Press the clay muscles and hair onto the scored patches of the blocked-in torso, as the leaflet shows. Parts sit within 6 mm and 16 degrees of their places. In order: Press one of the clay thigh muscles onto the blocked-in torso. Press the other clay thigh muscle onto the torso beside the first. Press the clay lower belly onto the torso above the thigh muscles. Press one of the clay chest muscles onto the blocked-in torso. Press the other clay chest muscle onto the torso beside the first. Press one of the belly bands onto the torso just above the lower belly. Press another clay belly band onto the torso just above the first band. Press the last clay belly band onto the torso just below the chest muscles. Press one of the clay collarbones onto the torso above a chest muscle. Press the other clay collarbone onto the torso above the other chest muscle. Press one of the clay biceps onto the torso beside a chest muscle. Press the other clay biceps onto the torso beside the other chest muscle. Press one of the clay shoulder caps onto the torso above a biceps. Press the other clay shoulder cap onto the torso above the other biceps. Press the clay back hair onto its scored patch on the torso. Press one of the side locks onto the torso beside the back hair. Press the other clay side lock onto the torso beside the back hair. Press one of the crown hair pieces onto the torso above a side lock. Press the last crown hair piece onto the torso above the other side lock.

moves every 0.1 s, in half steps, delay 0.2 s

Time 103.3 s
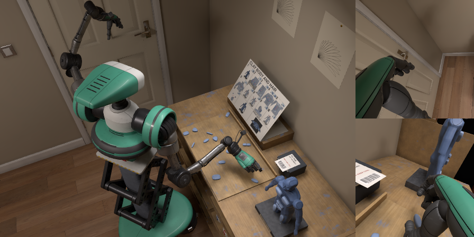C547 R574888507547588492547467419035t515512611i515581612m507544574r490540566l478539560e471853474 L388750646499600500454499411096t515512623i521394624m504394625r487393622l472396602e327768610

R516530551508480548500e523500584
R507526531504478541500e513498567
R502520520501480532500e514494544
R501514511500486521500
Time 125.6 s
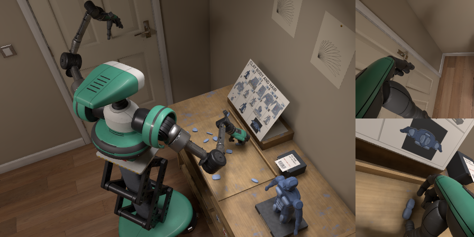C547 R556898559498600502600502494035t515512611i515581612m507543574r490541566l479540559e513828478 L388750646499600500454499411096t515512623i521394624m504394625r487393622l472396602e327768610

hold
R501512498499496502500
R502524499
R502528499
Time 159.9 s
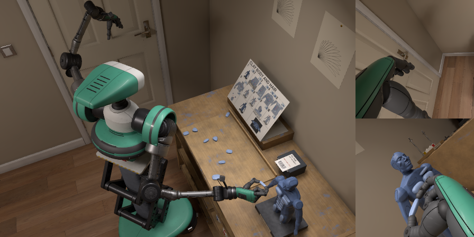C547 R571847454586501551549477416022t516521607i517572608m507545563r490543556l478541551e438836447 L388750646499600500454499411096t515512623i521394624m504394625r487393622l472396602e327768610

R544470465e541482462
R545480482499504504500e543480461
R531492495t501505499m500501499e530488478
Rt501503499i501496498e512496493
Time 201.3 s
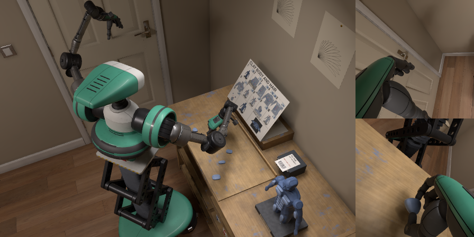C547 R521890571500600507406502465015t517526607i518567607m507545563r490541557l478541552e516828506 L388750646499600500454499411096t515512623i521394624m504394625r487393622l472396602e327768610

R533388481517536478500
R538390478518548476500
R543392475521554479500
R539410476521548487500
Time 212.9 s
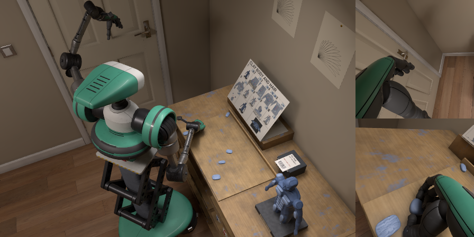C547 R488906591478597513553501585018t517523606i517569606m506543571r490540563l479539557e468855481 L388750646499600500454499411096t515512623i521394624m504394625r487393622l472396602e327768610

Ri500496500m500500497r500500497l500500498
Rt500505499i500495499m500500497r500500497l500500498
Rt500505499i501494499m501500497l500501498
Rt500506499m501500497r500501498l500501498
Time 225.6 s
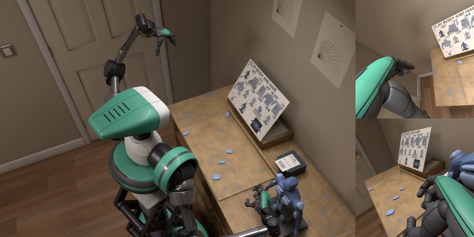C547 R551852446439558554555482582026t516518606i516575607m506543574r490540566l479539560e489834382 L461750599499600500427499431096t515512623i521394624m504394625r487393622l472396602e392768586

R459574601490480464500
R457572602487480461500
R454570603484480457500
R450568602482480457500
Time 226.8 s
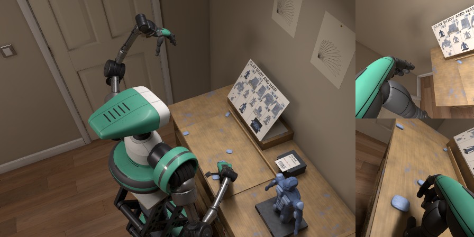C547 R522895499493600504494496600026t516518606i516575607m506543574r490540566l479539560e493845398 L461750600499600500427499431096t515512623i521394624m504394625r487393622l472396602e392768586

hold
hold
hold
hold
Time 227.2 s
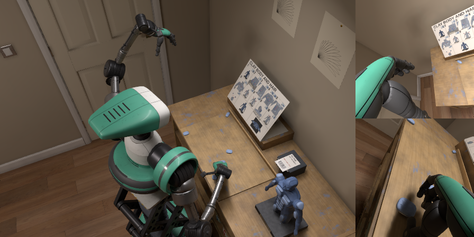C547 R519899502500600500489500599026t516518606i516575607m506543574r490540566l479539560e492847401 L461750599499600500427499432096t515512623i521394624m504394625r487393622l472396602e392768586

hold
R501500498
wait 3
R495518503499506502500
R490532505499510502500
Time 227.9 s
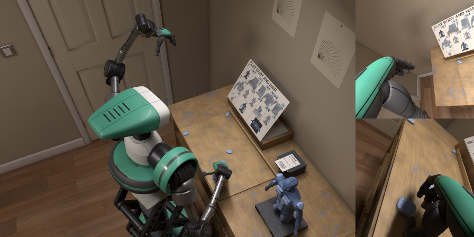C547 R520899501500600500489500599026t516518606i516575607m506543574r490540566l479539560e492847401 L461750599499600500427499431096t515512623i521394624m504394625r487393622l472396602e391768586

R491534503500508500500
R498524501
R500520500
R500516500500500500500
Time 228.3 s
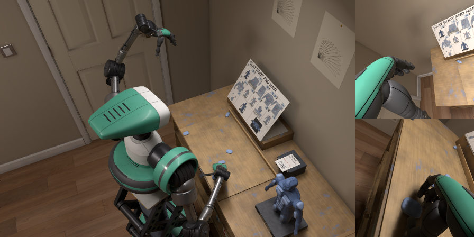C547 R518904502499600500494500600026t516518606i516575607m506543574r490540566l479539560e490848402 L461750600499600500427499431096t515512623i521394624m504394625r487393622l472396602e391768586

R500510500
Rt501500500i500501501
hold
hold
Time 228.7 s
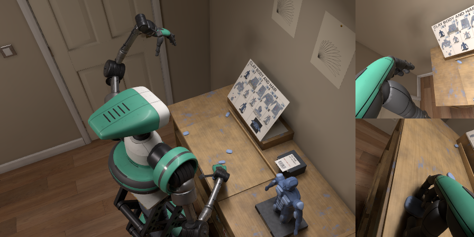C547 R518906502500600500494500600026t516518606i516575607m506543574r490540566l479539560e489848402 L461750599499600500427499432096t515512623i521394624m504394625r487393622l472396602e392768586

R500504500t500504500i500496501
R498502499
R500500500i500496501
Rt500502501i500496501
Rt500502500i500496500
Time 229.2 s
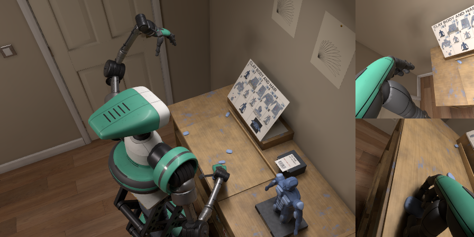C547 R518906502500600500494500600021t516521606i517572607m506543574r490540566l479539560e489848402 L461750600499600500427499431096t515512623i521394624m504394625r487393622l472396602e391768586

Ri500495500
Rt501503500i501495500
Rt500500499i500499500
Rt500503499i500498499m500500498r500500498l500500498
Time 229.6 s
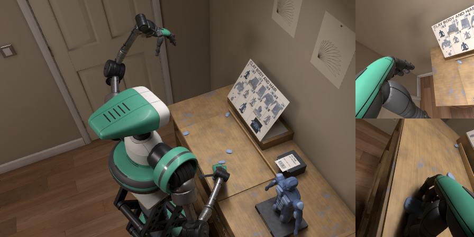C547 R518906502500600500494500600018t516523606i517568607m506543574r490540566l479539560e490848402 L461750599499600500427499431096t515512623i521394624m504394625r487393622l472396602e391768586

Rt500505498i500496498m500500497r500500497l500500497
Ri501495498m500500497l501500497
Rt501506498i501494498m500500497r500500497l501500497
Rt501506499i501493498m500500497r500500497
Rm500500497l500500498
Rm500500497r500500497l500500498e493504504
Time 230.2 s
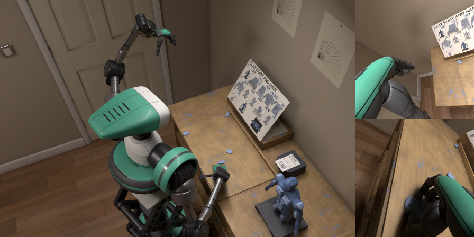C547 R518906502500600500494500600016t517525606i517568607m506543570r490540563l479539556e490848402 L461750599499600500427499432096t515512623i521394624m504394625r487393622l472396602e392768586

R498492499
R498484499m500500497r499501497l500501498
R502472501
R506464500498500501500
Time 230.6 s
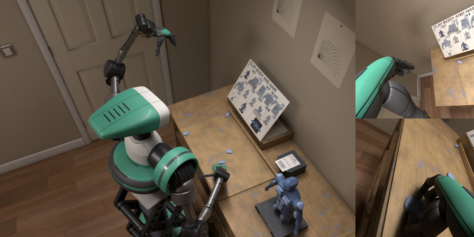C547 R518906502500600500494500600016t517525607i517567607m506544567r491540559l479539554e489849402 L461750599499600500427499431096t515512623i521394624m504394625r487393622l472396602e392768586

R520456496493498504500t499506498m500501498r500501498l500501499
R536452492483496509500
R555444490474494517500
R571434486468494522500r500502499l500501499
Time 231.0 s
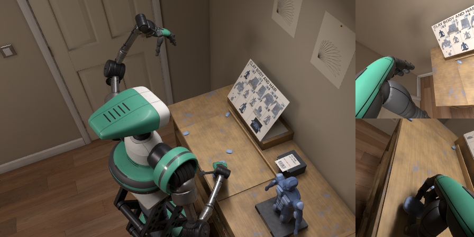C547 R520899502499600498494502600016t517525607i517567607m506544564r490541557l479540552e491848402 L461750599499600500427499431096t515512623i521394624m504394625r487393622l472396602e392768586

R583422481468494524500
R589416477468496524500
R590414473472496523500
R590416471477496522500e592446542
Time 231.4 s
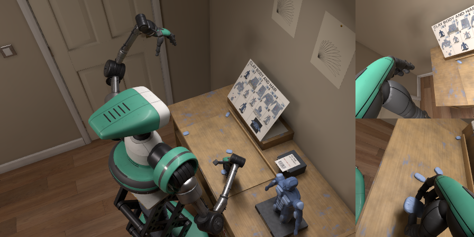C547 R532886498486597478488521597016t516525607i517567608m506545563r490543556l478542551e508846412 L461750600499600500427499431096t515512623i521394624m504394625r487393622l472396602e392768586

R588416470481496521500e598422521
R590416466483498520500e596402508
R589418462484500518500e582398504
R587418460487500515500e569400508
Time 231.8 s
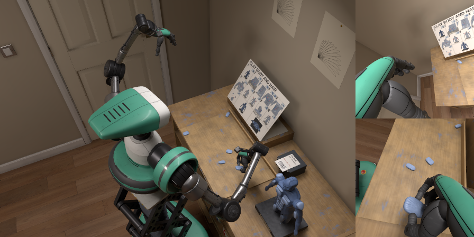C547 R550868492473588461480534592016t516525607i517567608m506545563r490543556l478542551e527835420 L461750600499600500427499431096t515512623i521394624m504394625r487393622l472396602e392768586

R584418458490500514500e555406510
R582416456492500512500e545408516
R581418453495502511500e537412517
R580416451496502507500e529412521
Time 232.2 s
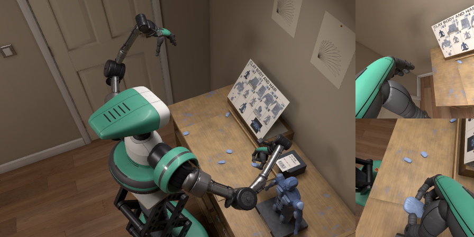C547 R568851484464580453476541588016t516525607i517567608m506545563r490543556l478542551e542814422 L461750599499600500427499431096t515512623i521394624m504394625r487393622l472396602e391768586

R574416447499502504500e524420524
R571414444502502501500e516416522
R568416439507502496500e511416514
R566414434512500489500e503414503
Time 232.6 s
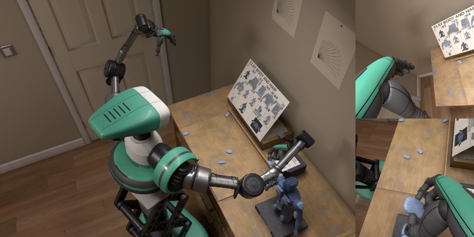C547 R584834474458576451474542587016t516525607i517567608m506545563r490543556l478542551e549797426 L461750599499600500427499431096t515512623i521394624m504394625r487393622l472396602e392768586

R558416426520498481500e500432479
R550418423528496475500
R537434426538490470500
R524450434544484465500
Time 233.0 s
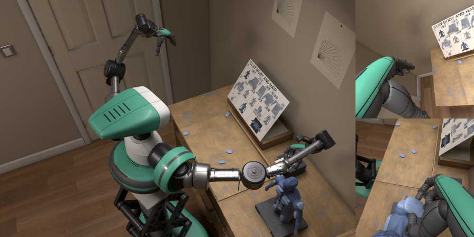C547 R598817461463583459477535591016t516525607i517567608m506545563r490543556l478542551e550780426 L461750600499600500427499431096t515512623i521394624m504394625r487393622l472396602e392768586

R513474450541480468500
R504496466535478475500
R500514479528480483500
R498522487522484488500
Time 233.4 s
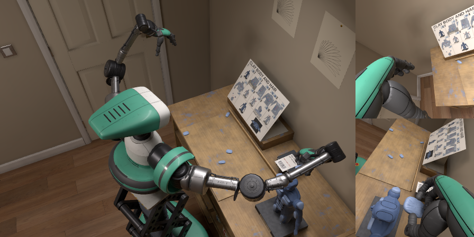C547 R605807448486597483474513596016t516525607i517567608m506545563r490543556l478542551e546779410 L461750599499600500427499432096t515512623i521394624m504394625r487393622l472396602e392768586

R498516493512492493500
R499506498
hold
hold
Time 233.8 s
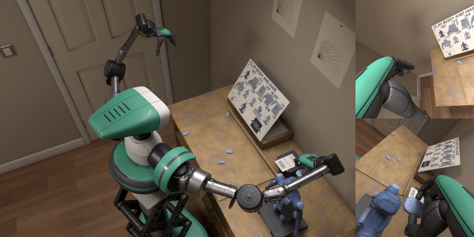C547 R605810445497600498463501593016t516525607i517567608m506545563r490543556l478542551e543782402 L461750600499600500427499432096t515512623i521394624m504394625r487393622l472396602e392768586

R498522499500498500500
R496544499498498501500
R496544499
R498528499
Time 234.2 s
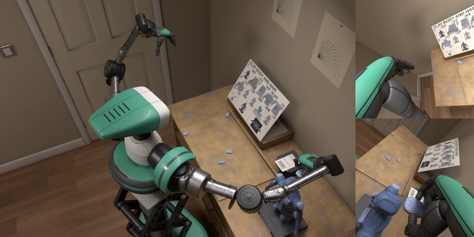C547 R605812445497600498463501593016t516525607i517567608m506545563r490543556l478542551e543782402 L461750600499600500427499431096t515512623i521394624m504394625r487393622l472396602e392768586

R498520499
R498518499t501506498
R496516499
R495514496
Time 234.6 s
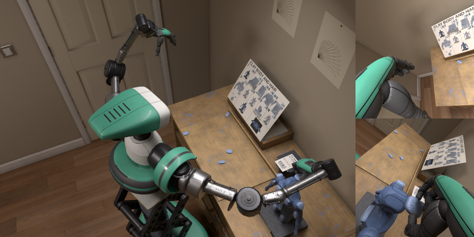C547 R605819445496600497463501593016t516525607i517567608m506545563r490543556l478542551e542784400 L461750599499600500427499431096t515512623i521394624m504394625r487393622l472396602e392768586

R495512496
R492510498
R489506497t501504498i501496499
R485502493t500502498i500498499m500500501r500499501l501500501
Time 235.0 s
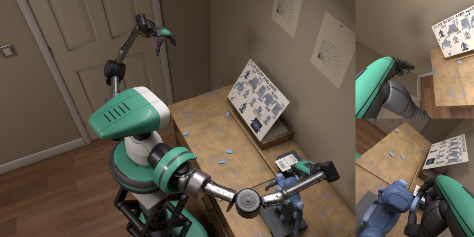C547 R604822445496600497463502593016t517525607i517567608m506545563r490543556l478542551e541784399 L461750600499600500427499431096t515512623i521394624m504394625r487393622l472396602e392768586

Rt501502498i500497499m500500502r500499502l501499502
R492498498t503503499i501496499
Rt503503499i501495499
Rt503504499i501494498m500500499r499501499l500501499
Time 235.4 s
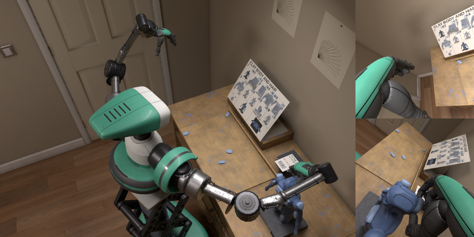C547 R602823444496600497463501593016t515525606i517568608m506544564r490542557l478541552e540784396 L461750600499600500427499431096t515512623i521394624m504394625r487393622l472396602e392768586

Rt503505498i501493497
R492498498
Rm500501499r500500499
R490498497t504505498
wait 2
R492498498
Rt503504498i501495498
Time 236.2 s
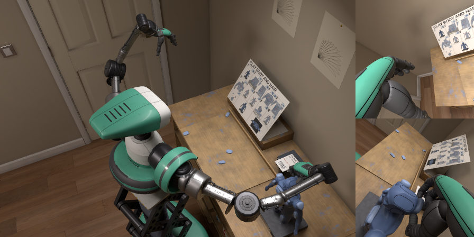C547 R602823444496600497463501593017t515525606i517568608m506545563r490543556l478542551e539784396 L462750600499600500427499431096t515512623i521394624m504394625r487393622l472396602e392768586

R496498499t500501500i500498500
R498498499t500499500i500501500
Rt500498500i500501500
Rt500498500i500502500
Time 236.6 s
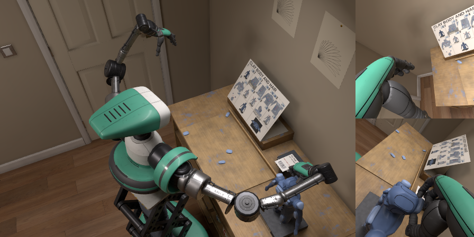C547 R602823444496600497463501593017t515525607i517568608m506545563r490543556l478542551e540784396 L461750600499600500427499432096t515512623i521394624m504394625r487393622l472396602e392768586

Rt500497500i500502500
R502500501t499495500i499506500m500499502r500499501l500499501
Rt500495500i499507499m500499505r500498504l500500503
Ri499505499m500500506r500499503l501498505
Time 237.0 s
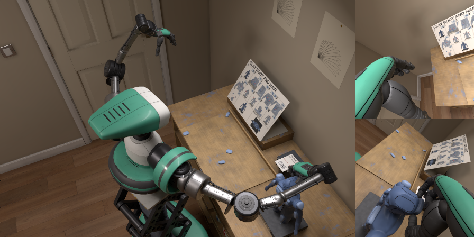C547 R602823444496600497463501593022t515522607i517571608m506545563r490543556l478542551e539785396 L461750599499600500427499432096t515512623i521394624m504394625r487393622l472396602e392768586

Rt502498500m500500506r500499506l500499503
R500496500m500501504r500499505l501498504
R500490500m500500504r500499505
R502480501m500500504r500500502l501499503
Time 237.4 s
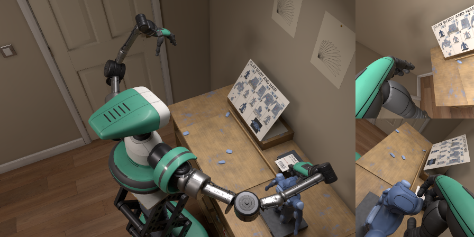C547 R602823444496600497463501593029t516517607i516577607m506544570r490541562l478540556e540785396 L461750599499600500427499431096t515512623i521394624m504394625r487393622l472396602e392768586

R506468502m500499504r500500502
R507458506t500503500i500497501m500499502
R504446520499500498500t500502500i500499500m500499500
R499444537495500496500t500504499i500496499m500500498r500500499l500501499e512484522
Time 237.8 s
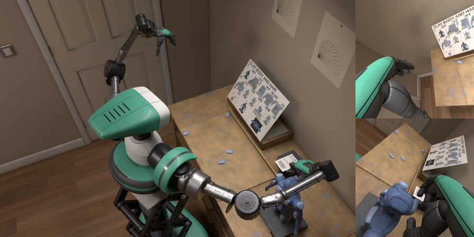C547 R603818444496600497463501593029t516517607i516577607m506544575r490540566l479539559e540784397 L461750599499600500427499431096t515512623i521394624m504394625r487393622l472396602e392768586

R482468574489502495500t500501500i500499500m500500499r500500501l500500501e508486515
R465502602486508492500t500502500i500497500r500500499l500501500
R450534610488516492500m500500501r500500501l500500501
R445552605494522492500r500500499
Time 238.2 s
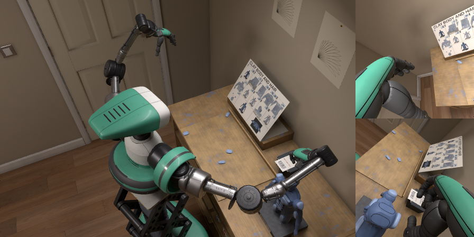C547 R601810455499600492464507593024t516520606i516574607m506544573r490540566l479539559e542781401 L461750599499600500427499431096t515512623i521394624m504394625r487393622l472396602e392768586

R444564596498522493500t501503499i501496499m500500498r500500498l501500499
R443570591499520496500t500499500i500499500m500499500r500501500l501500500
R442576587503518497500t500499500i500501500m500500501r500500501
R440580586503518497500l500500501
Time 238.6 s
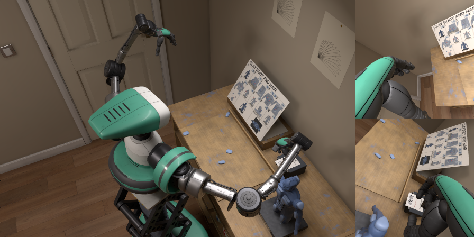C547 R590821476503599486478514596020t517522606i517570607m506544573r490540565l479539559e542784400 L461750599499600500427499431096t515512623i521394624m504394625r487393622l472396602e392768586

R442582583505516497500
R442582583505514497500
R442584581504514499500e512516529
R443584579506514500500
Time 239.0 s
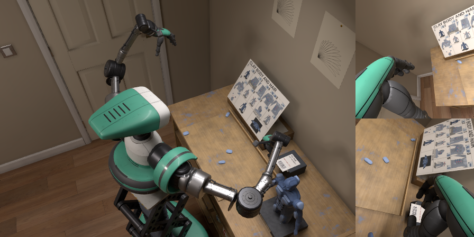C547 R578837493503599487490513599022t516521606i517572607m506544575r490540566l479539560e543787402 L461750600499600500427499431096t515512623i521394624m504394625r487393622l472396602e392768586

R445586577507514498500
R443590577506512500500
R445588579508512500500
R445588577508514500500
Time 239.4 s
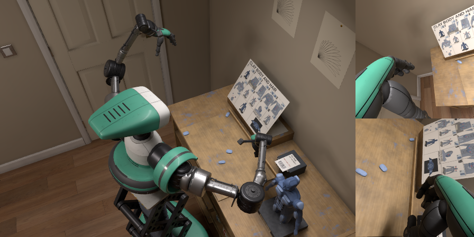C547 R567854509503599489499511599022t516521606i517572607m506544575r490540566l479539560e545791409 L461750599499600500427499432096t515512623i521394624m504394625r487393622l472396602e392768586

R446588576508514500500
R446590576508516500500e503542568
R446590576508516500500
R448590574506516500500
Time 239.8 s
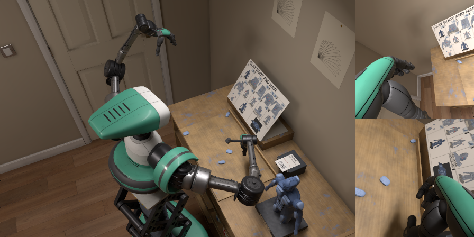C547 R555872525501600494508506599022t516521606i517572607m506544575r490540566l479539560e547800421 L461750599499600500427499431096t515512623i521394624m504394625r487393622l472396602e392768586

R452588569506518500500
R456582562506516500500
R467568546506512500500
R478550531
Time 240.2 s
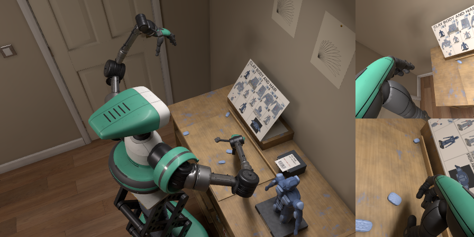C547 R545890540499600498520502598022t516521606i517572607m506544575r490540566l479539560e545810436 L461750600499600500427499431096t515512623i521394624m504394625r487393622l472396602e392768586

R490528514
R497512503502502499500
hold
hold
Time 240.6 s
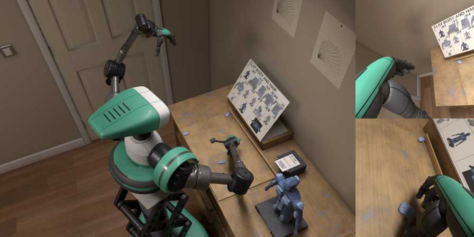C547 R541898546499600500524500597022t516521606i517572607m506544575r490540566l479539560e541818444 L461750600499600500427499431096t515512623i521394624m504394625r487393622l472396602e392768586

R498516499500502500500
R497534497498504499500
R497536497498504499500
R499526498
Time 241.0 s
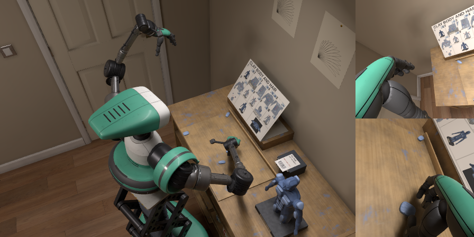C547 R541901546500600500525500597022t516521606i517572607m506544575r490540566l479539560e540819443 L461750599499600500427499431096t515512623i521394624m504394625r487393622l472396602e392768586

R500520500
R500516500
R500510500
Ri500501501
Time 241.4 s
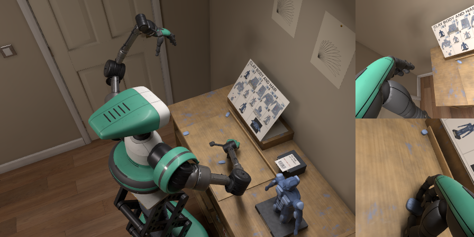C547 R540906546500600500527500596022t516521606i517572607m506544575r490540566l479539560e538822445 L461750599499600500427499431096t515512623i521394624m504394625r487393622l472396602e392768586

Rt501501500
hold
Rt501502501i500498502
R499504498t500505500i500496501
R499502498
R499502498t500504500i500495500
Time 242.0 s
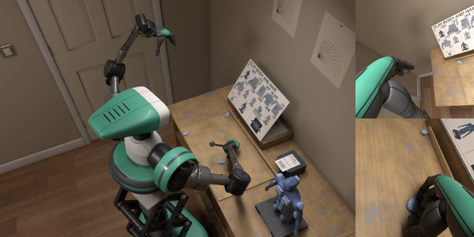C547 R541906546500600500527500596021t517522606i517571607m506544575r490540566l479539560e538822445 L461750599499600500427499432096t515512623i521394624m504394625r487393622l472396602e392768586

Ri500496501
Ri500496501
Ri500500501
Ri500499499m500500499l500500499
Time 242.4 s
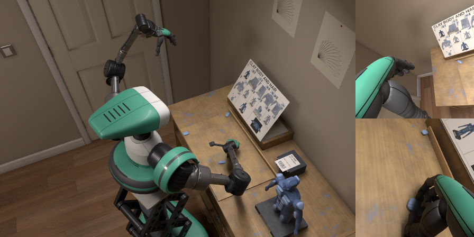C547 R540906546500600500527500596013t517527606i517566607m506544575r490540566l479539560e538822445 L461750600499600500427499431096t515512623i521394624m504394625r487393622l472396602e392768586

Rt501502498i501497498m500500497r500500497l500500497
Rt501504498i501494498
Rm500500497r500500497l501500497
Rt500505499i501494499m500500497r500500497l501501498
Rm500500497l501501498
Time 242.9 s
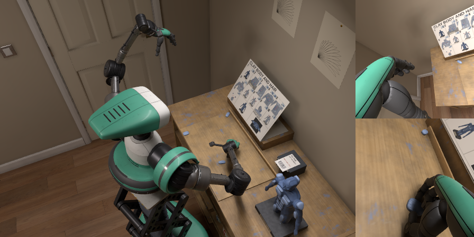C547 R540906546500600500527500596012t518527606i518565607m506544572r490540563l479539557e538822445 L461750599499600500427499431096t515512623i521394624m504394625r487393622l472396602e392768586

Rm500500497r500500497l500500498
Rt500505498i501493498m500500497r500500497l500500498
R500500500
R500494500m500500497r500501497l500501498
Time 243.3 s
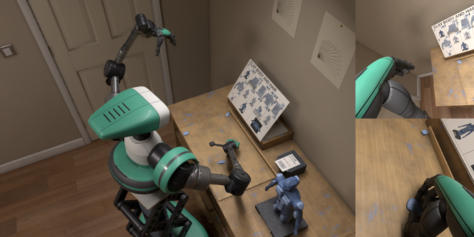C547 R540906546500600500527500596011t518528606i518565607m506544568r490540560l479540554e538822445 L461750599499600500427499432096t515512623i521394624m504394625r487393622l472396602e392768586

R500484500
R501470498m500500497l500501498e511484493
R501460496501502498500e514480488
R510450486503506490500m500501498r500501499l500501499e512484472
